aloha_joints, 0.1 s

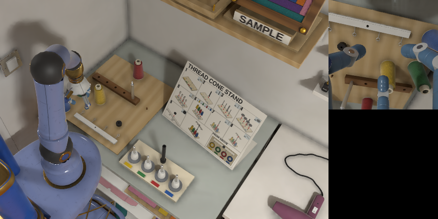R joints 10 7 43 134 -9 40 -32, 327 157 182, 3 -1 -100, 31 95 0, 55, tips 0 -35 146, 31 18 146, -31 18 147. Torso joints 581. Base. Camera -275 -647 1439, 50 32 -80, 59 -81 4
[0.171, 0.114, 0.753, 2.341, -0.155, 0.704, -0.563, 0.39, 0.000, -0.035, 0.146, 0.031, 0.018, 0.146, -0.031, 0.018, 0.147, 0.581, 0.000, 0.000, 0.000]

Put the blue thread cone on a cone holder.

[0.017, 0.232, 0.766, 2.232, -0.255, 0.740, -0.352, 0.39, 0.000, -0.035, 0.146, 0.030, 0.018, 0.146, -0.031, 0.018, 0.147, 0.581, 0.000, 0.000, 0.000]
